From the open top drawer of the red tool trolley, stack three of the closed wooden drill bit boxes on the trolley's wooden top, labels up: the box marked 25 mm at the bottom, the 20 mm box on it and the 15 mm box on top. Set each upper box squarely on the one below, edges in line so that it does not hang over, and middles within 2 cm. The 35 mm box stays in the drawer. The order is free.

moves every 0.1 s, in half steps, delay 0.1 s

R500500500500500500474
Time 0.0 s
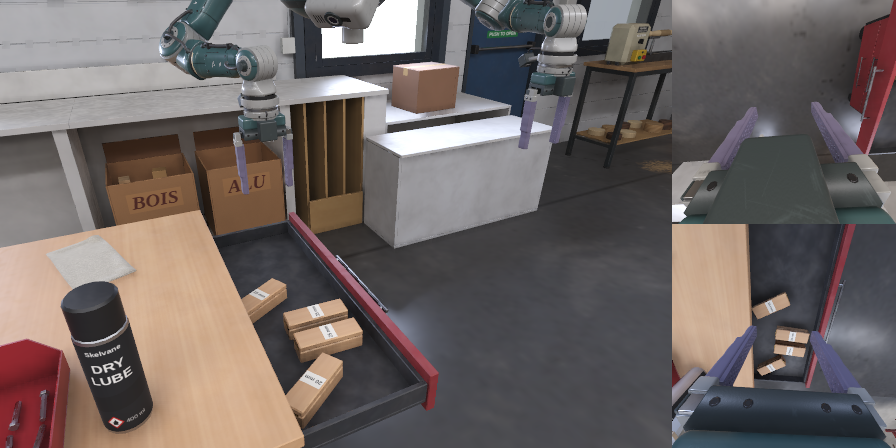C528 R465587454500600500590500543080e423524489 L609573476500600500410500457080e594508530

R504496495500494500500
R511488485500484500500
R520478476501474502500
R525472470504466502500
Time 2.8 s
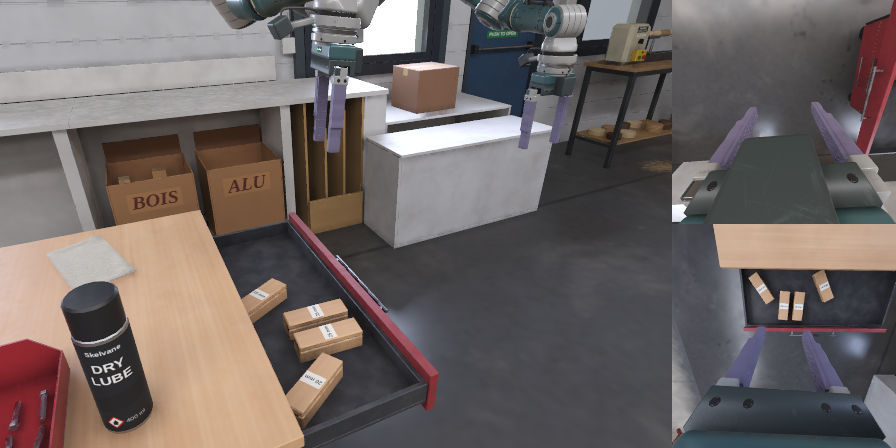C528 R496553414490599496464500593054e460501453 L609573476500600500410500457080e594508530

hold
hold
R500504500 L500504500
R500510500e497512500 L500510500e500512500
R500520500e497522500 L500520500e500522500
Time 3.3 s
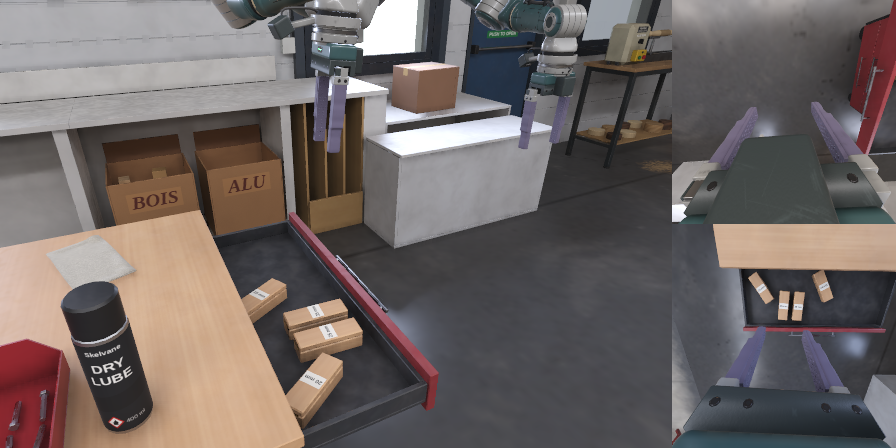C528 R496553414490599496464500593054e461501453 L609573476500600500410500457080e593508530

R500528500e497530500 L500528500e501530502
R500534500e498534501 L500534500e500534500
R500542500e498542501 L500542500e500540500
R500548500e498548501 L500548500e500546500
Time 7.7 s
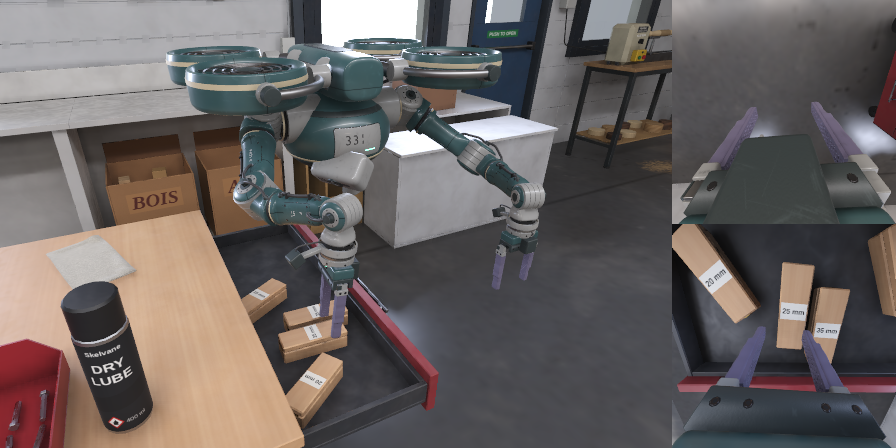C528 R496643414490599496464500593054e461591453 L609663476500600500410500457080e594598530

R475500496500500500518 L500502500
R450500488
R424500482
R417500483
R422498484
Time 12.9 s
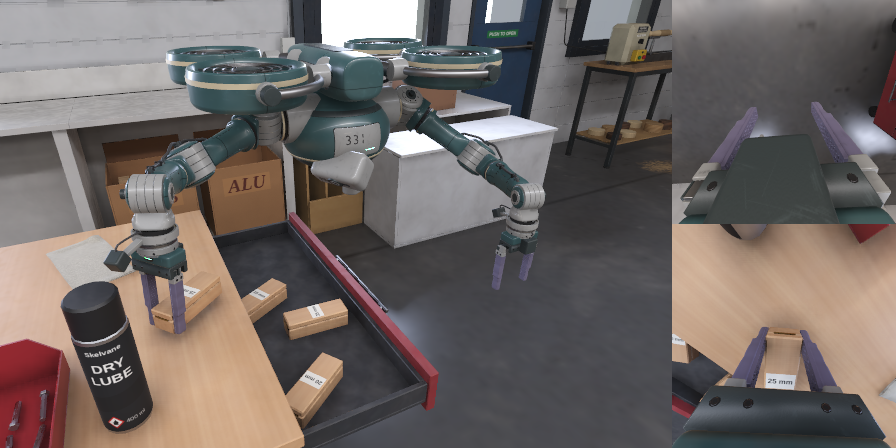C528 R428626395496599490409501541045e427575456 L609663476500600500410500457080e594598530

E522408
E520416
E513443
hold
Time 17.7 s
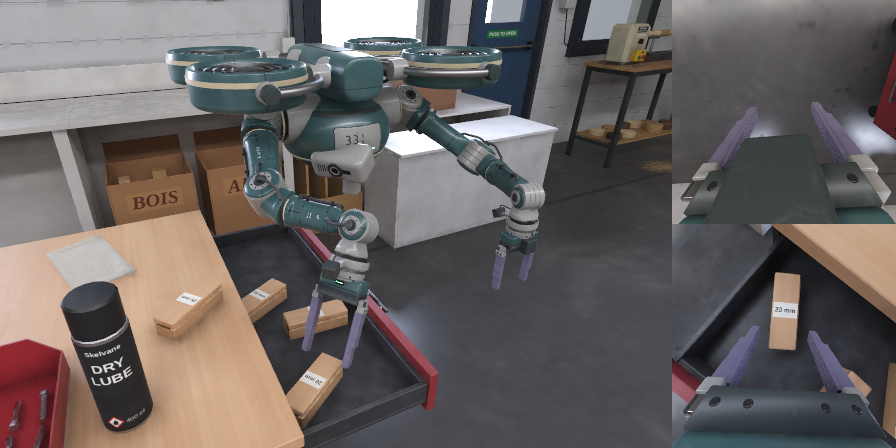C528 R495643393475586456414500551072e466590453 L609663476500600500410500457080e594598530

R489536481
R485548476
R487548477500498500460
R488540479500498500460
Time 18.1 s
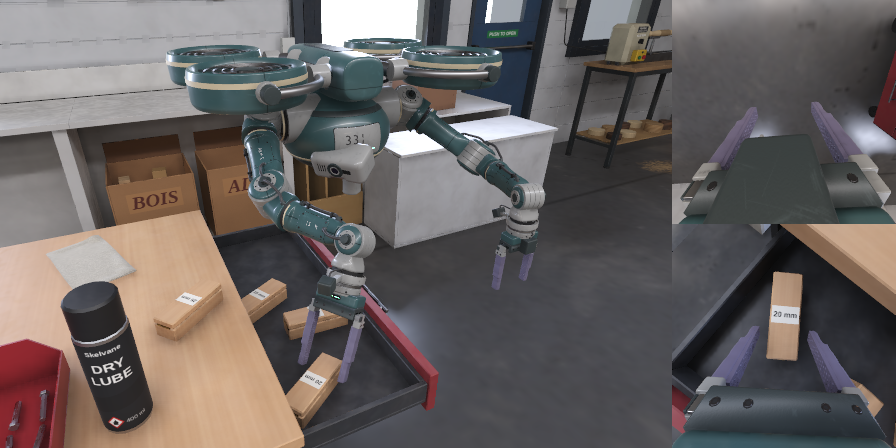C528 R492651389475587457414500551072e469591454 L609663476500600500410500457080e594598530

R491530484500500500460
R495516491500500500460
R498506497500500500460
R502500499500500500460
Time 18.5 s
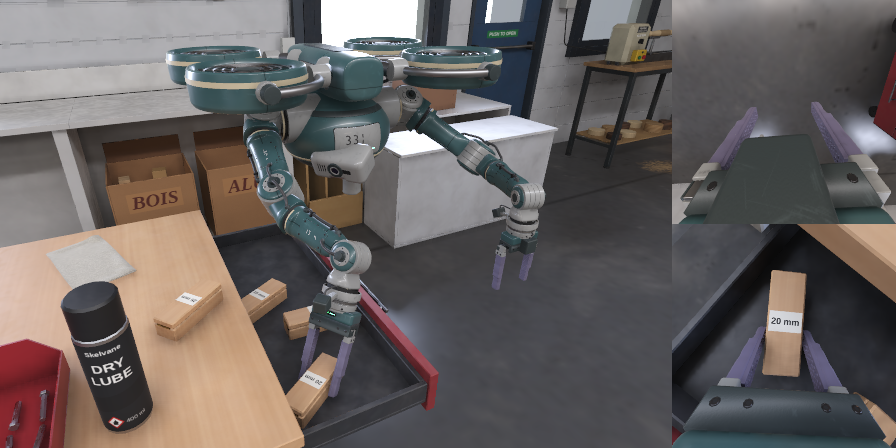C528 R491655387475587457414500550045e472591455 L609663476500600500410500457080e594598530

R500500500500500500460
R500500500500500500490
R500500500500500500490
R500500500500500500490
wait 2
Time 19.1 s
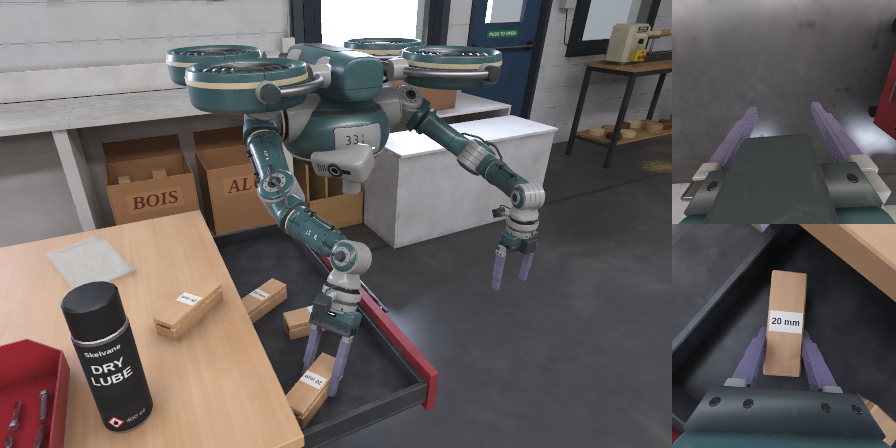C528 R491655387475587457414500551045e472591455 L609663476500600500410500457080e594598530

R500476512500496500500
R499452523500492500500
R494430535500486500500e415492483
R490422544502486499500
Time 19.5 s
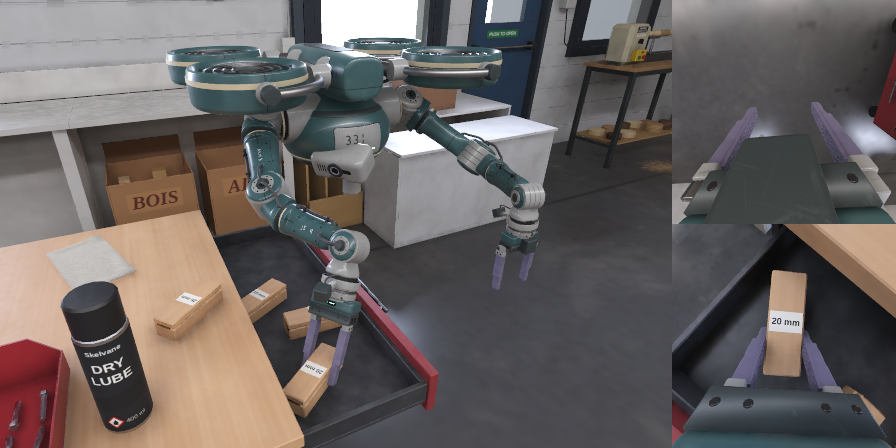C528 R491648391477587455411500546045e462591453 L609663476500600500410500457080e594598530

R482414549500484500500
R475410550500484500500
R464422543501488502500
R456436531501492502500
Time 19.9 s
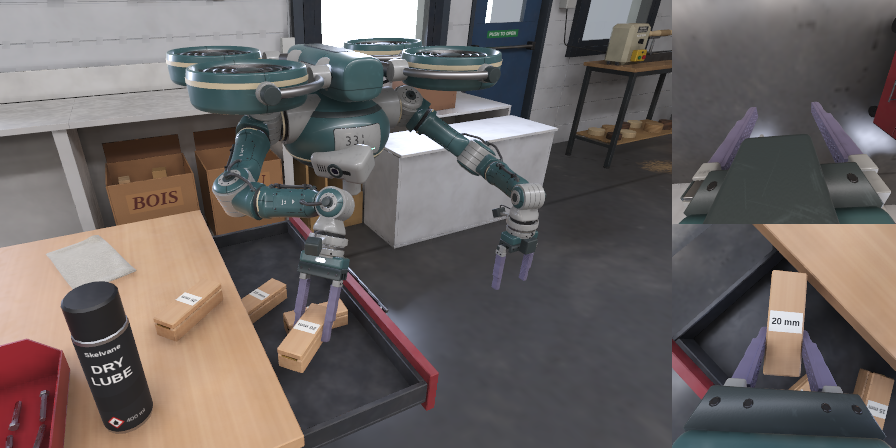C528 R488633399482586453407501537045e450588452 L609663476500600500410500457080e594598530

R437450523
R416454522
R397462521
R387466519
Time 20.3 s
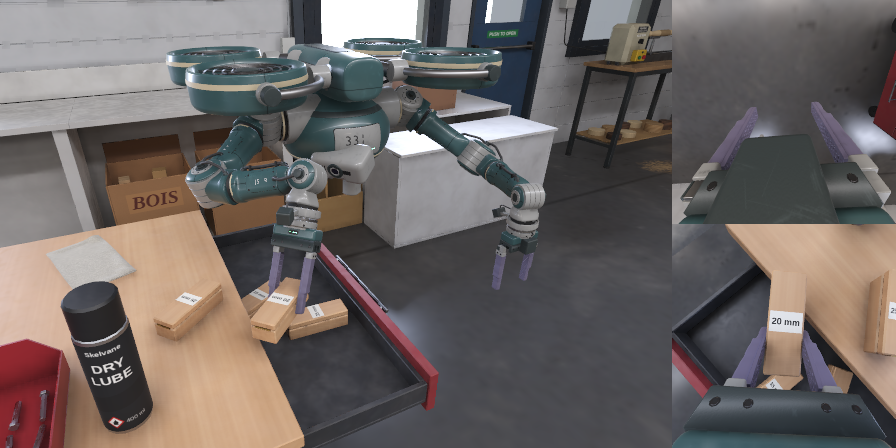C528 R472623405483586453406501535045e433583455 L609663476500600500410500457080e594598530

R383472519503504501500
R385474520503506501500
R388478521500508500500
R394480520498508501500
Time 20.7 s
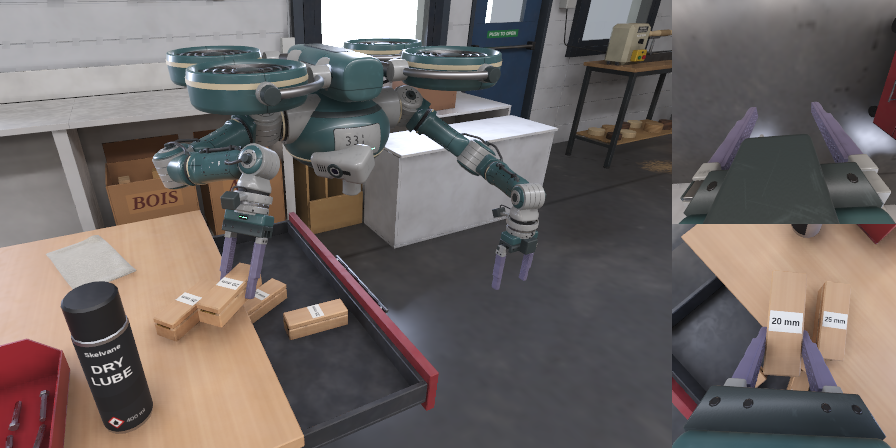C528 R450618408482587454407500538045e415576465 L609663476500600500410500457080e594598530

R411486517
R428488515501506502500
R456492508
R481496504
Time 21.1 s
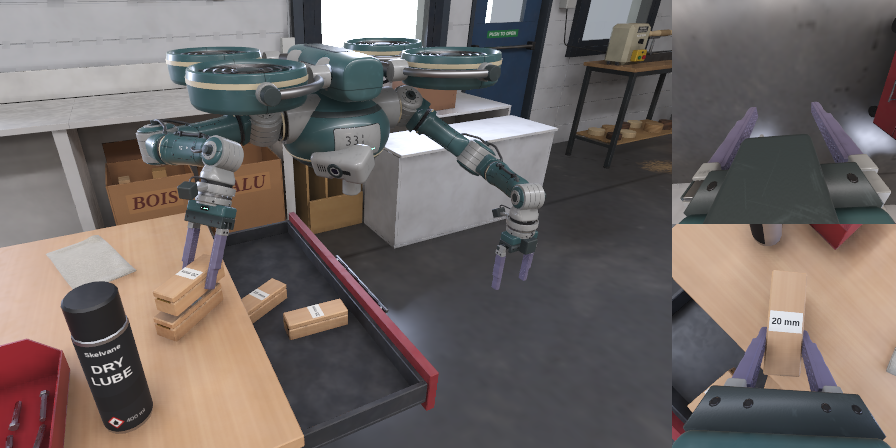C528 R435615411479587455409500541045e406568475 L609663476500600500410500457080e594598530

hold
R502500499498500501500
hold
hold
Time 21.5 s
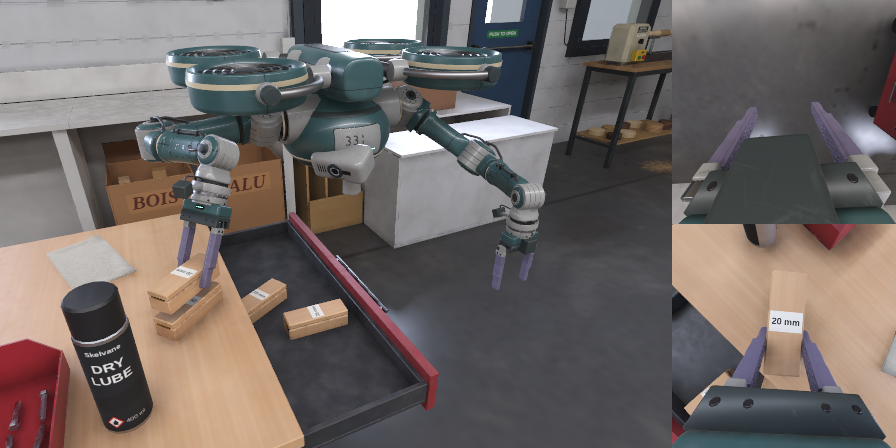C528 R435616411479586454409500541045e406568475 L609663476500600500410500457080e594598530

R500512500
R499526498
R500526500
R500518500500500500527
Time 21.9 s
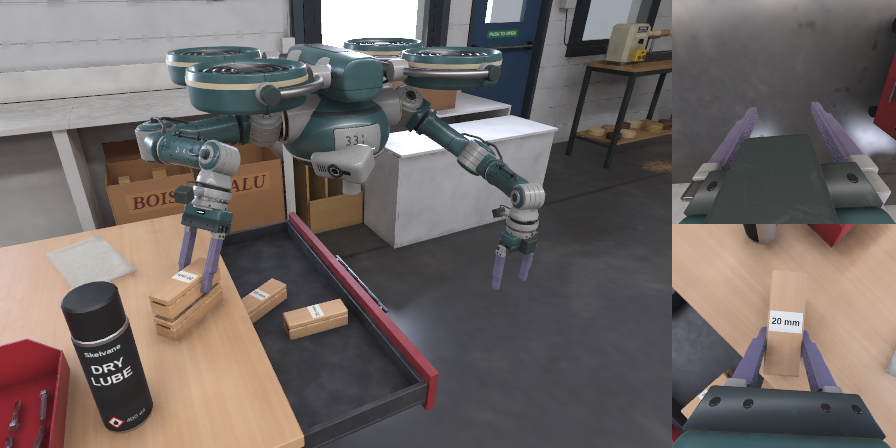C528 R435619411479586454409500541045e406569475 L609663476500600500410500457080e594598530

hold
hold
hold
hold
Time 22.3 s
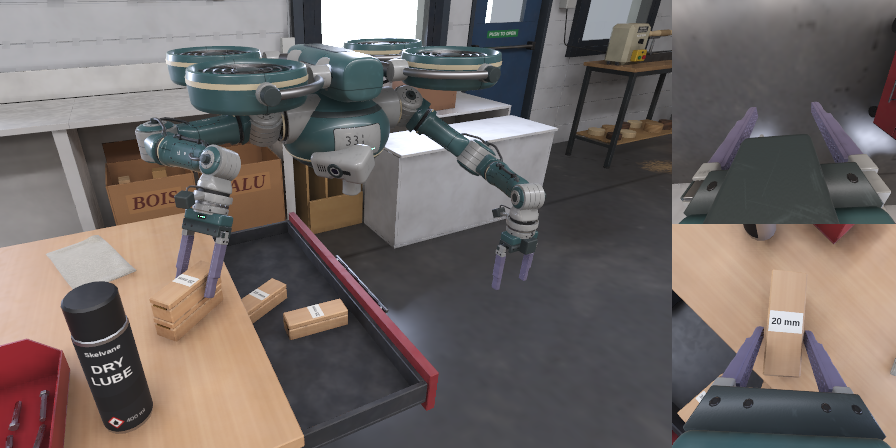C528 R435620411479586454409500541068e406569475 L609663476500600500410500457080e594598530

hold
hold
hold
R504478511
R510458526502502499500
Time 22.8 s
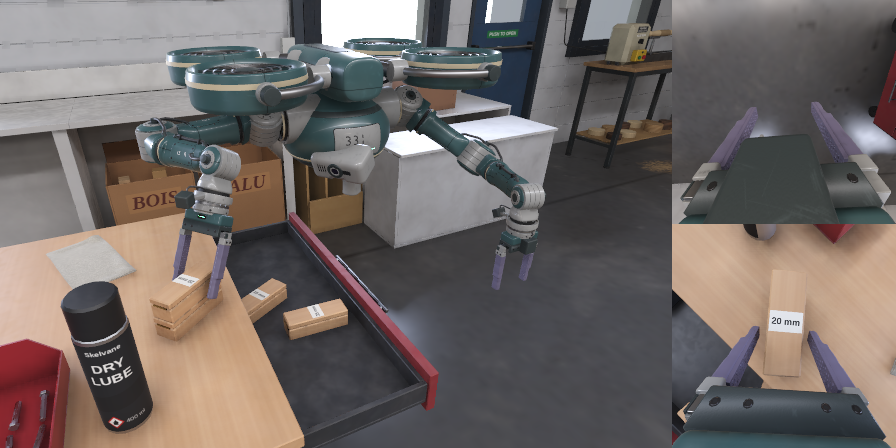C528 R435619411479586454409500541072e406569475 L609663476500600500410500457080e594598530

R516454537507508496500
R519470542510512494500
R524492548512514493500
R531512556514512492500
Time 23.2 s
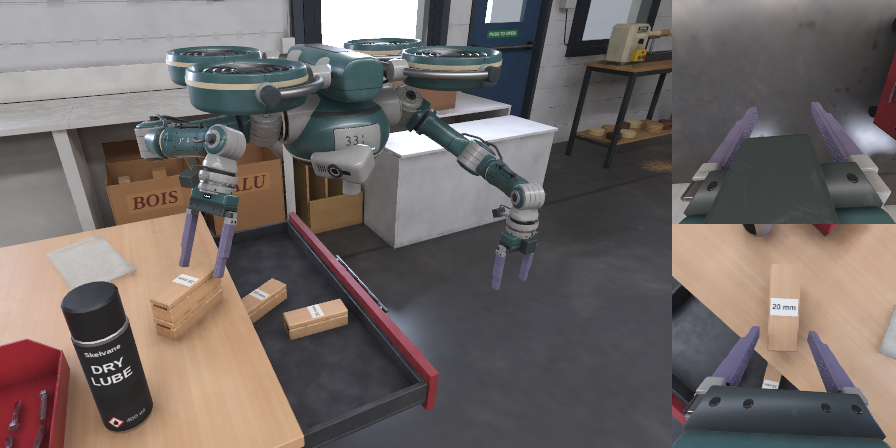C528 R439613420479589460412500547072e406568475 L609663476500600500410500457080e594598530

R543540565516512491500
R552562569517512490500
R559578573517510490500
R558582566517508489500
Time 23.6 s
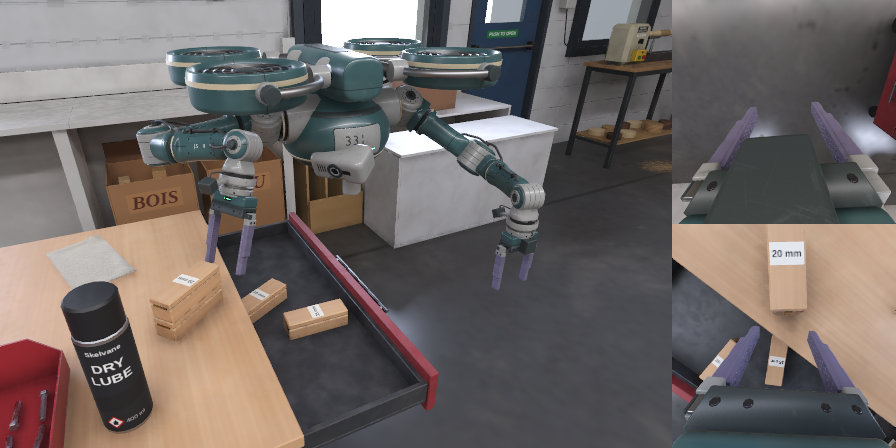C528 R448623433482594471416500554072e408571472 L609663476500600500410500457080e594598530

R547582556515506490500
R533578543511506491500
R520572532510504492500
R512562525508504493500
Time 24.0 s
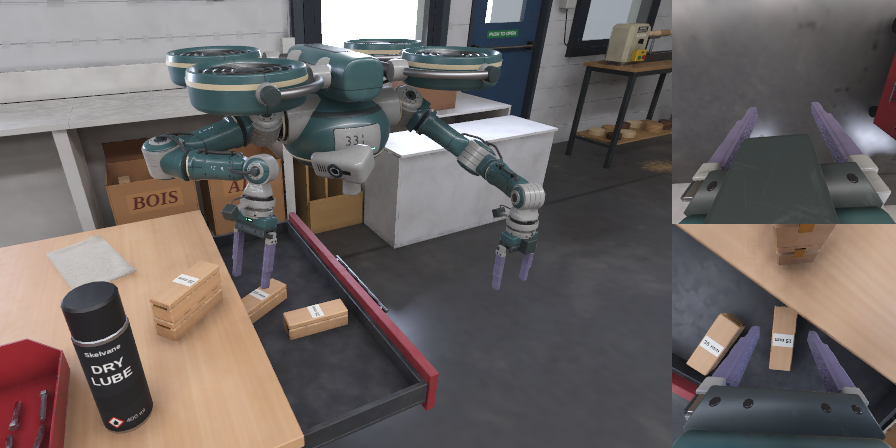C528 R455638442486597480418500557072e410577470 L609663476500600500410500457080e594598530

R503540514
R501514506502500499500
R500502500
hold
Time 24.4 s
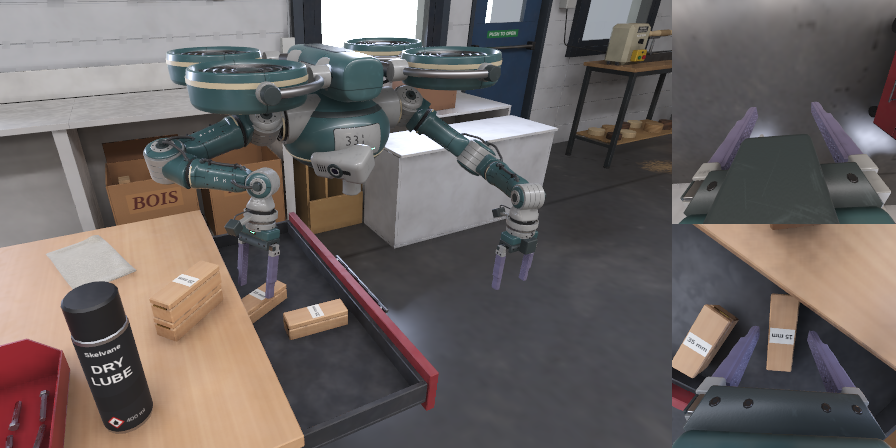C528 R456643444487598482419500558072e410578471 L609663476500600500410500457080e594598530

hold
R500518496502500499500
R501538493
R498550492502502499500
R497548490500502500460
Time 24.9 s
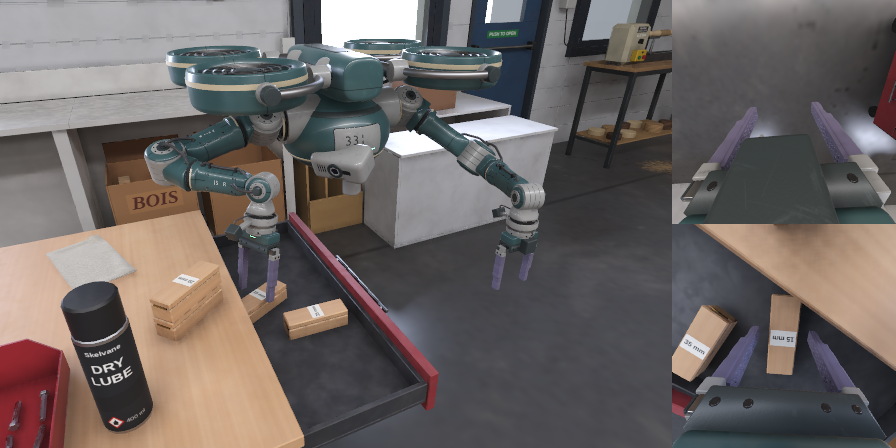C528 R456648443488598483419500558072e411580470 L609663476500600500410500457080e594598530

R495540491500500500460
R497530495500500500460
R497518499
R499508498500500500460
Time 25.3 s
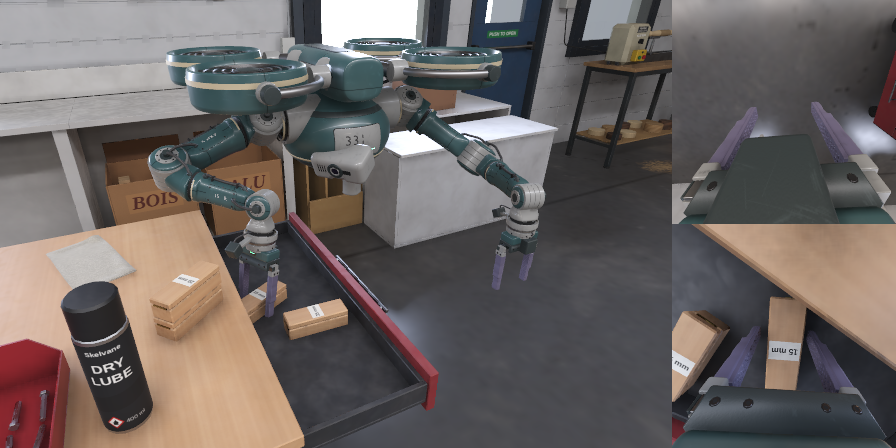C528 R455655442488598484419500559059e412583470 L609663476500600500410500457080e594598530

R500500500500500500460
R500498500500500500460
R500498500500500500490
R500500500500500500490
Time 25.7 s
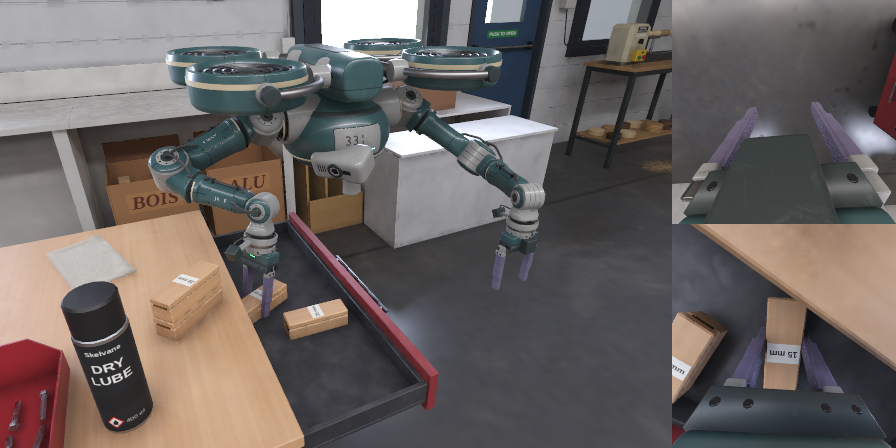C528 R455656442488598483419500559045e412583470 L609663476500600500410500457080e594598530

R500500500500500500490
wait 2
R516478496502496499500
R534458490502490499500
R543440483503486496500
R540434478503486496500
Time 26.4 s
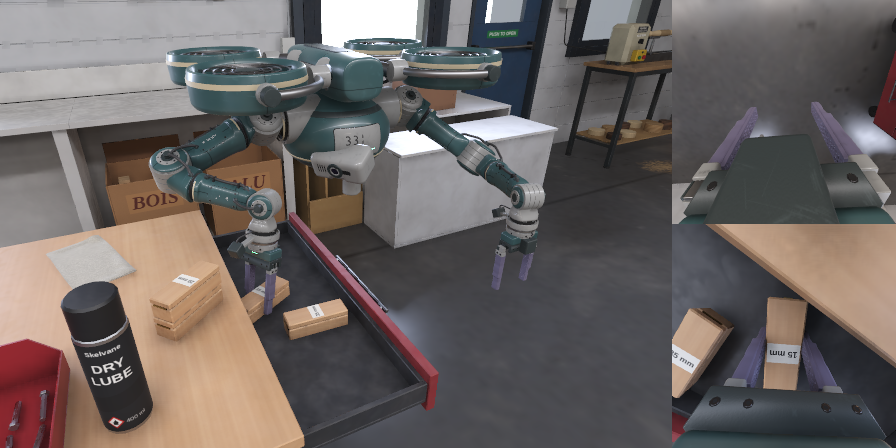C528 R458652441489598484417500556045e413583469 L609663476500600500410500457080e594598530

R533418468502486499500e519484473
R524406461502484499500
R511404455500486500500
R496410452500488500500
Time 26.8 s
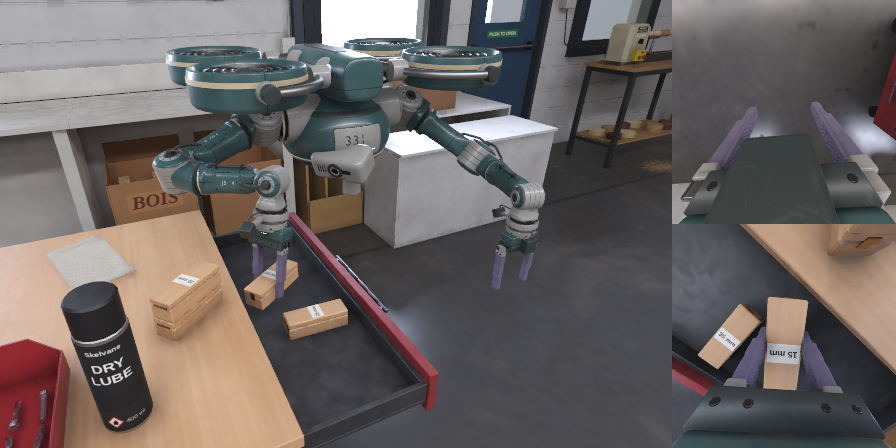C528 R465635434492598484411500546045e418580463 L609663476500600500410500457080e594598530

R482412446500490500500
R469410440498492501500
R458416436498494501500
R448428440e500466496
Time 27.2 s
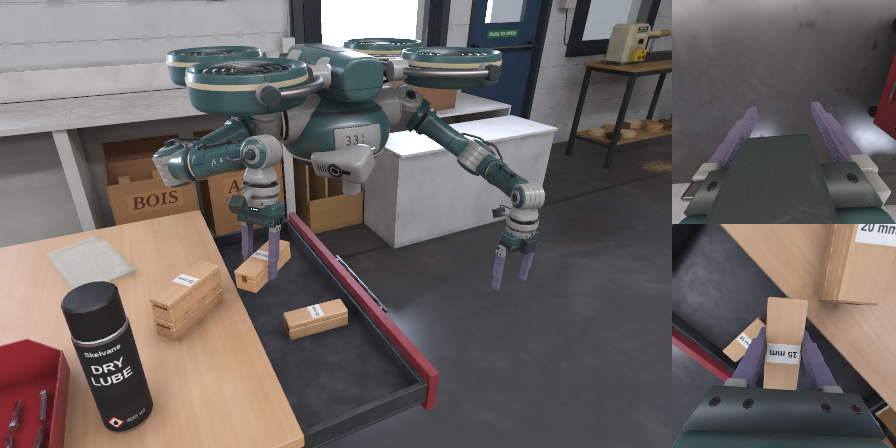C528 R461617424493598484409500541045e420575460 L609663476500600500410500457080e594598530

R435448445498498501500
R423462449497500502500
R412478448497502502500
R405486448
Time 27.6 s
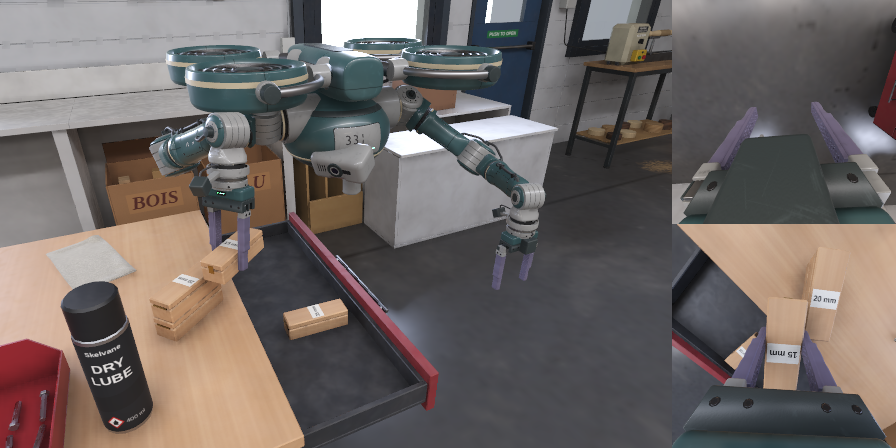C528 R448607413493598483408500539045e418570462 L609663476500600500410500457080e594598530

R412492453497504502500
R431496463
R461498478
R483498491
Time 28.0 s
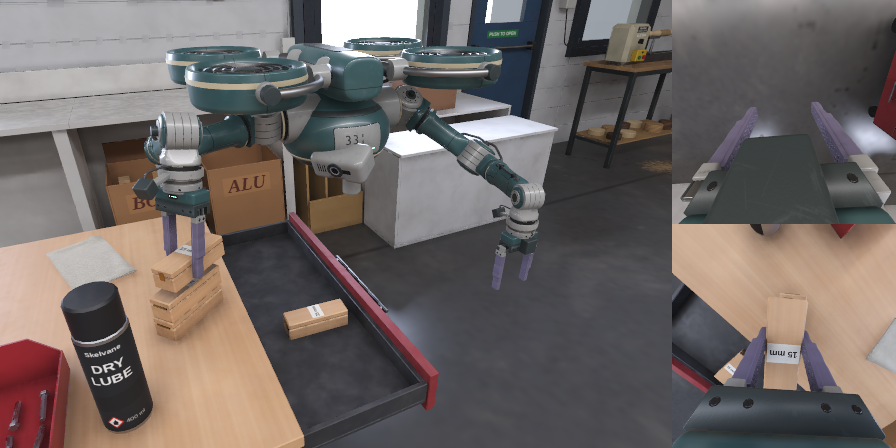C528 R433606404492598482409501541045e417569462 L609663476500600500410500457080e594598530

hold
R500500500
hold
hold
R500514500
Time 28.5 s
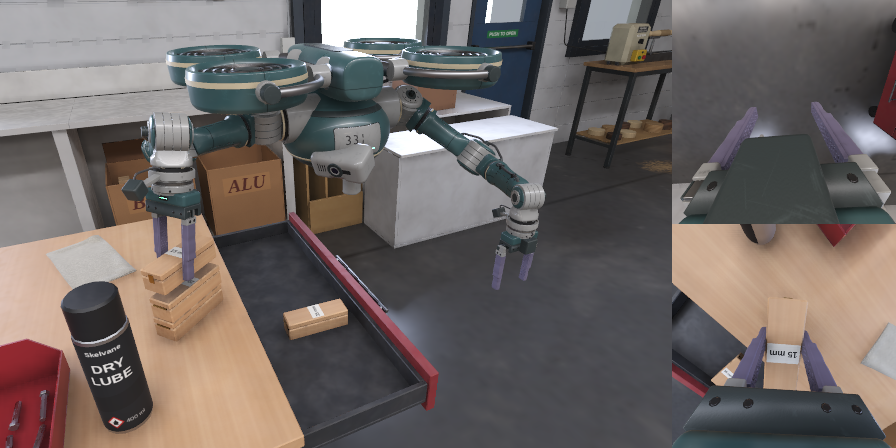C528 R432606404492598481409500541045e417569462 L609663476500600500410500457080e594598530

R501526502
R501526502
R501516502500500500527
R499508498
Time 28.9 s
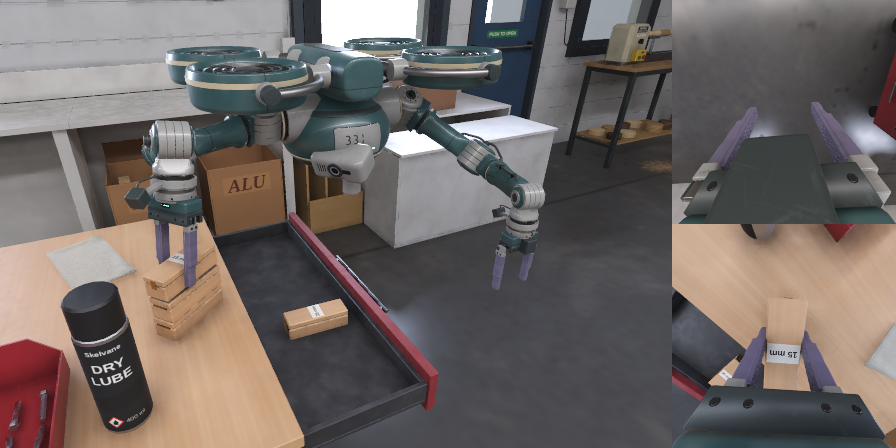C528 R432610404492598481409500541045e416570463 L609663476500600500410500457080e594598530

hold
hold
hold
hold
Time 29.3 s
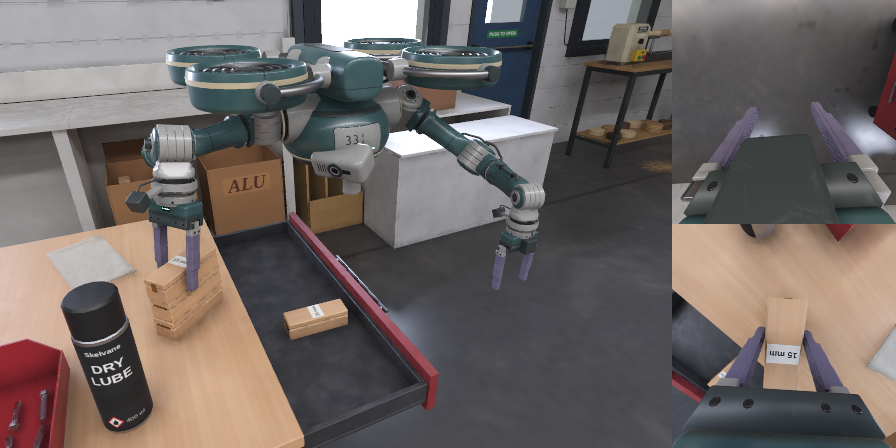C528 R432611404492598481409500541063e416570463 L609663476500600500410500457080e594598530

hold
hold
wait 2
R500478500
R500454500
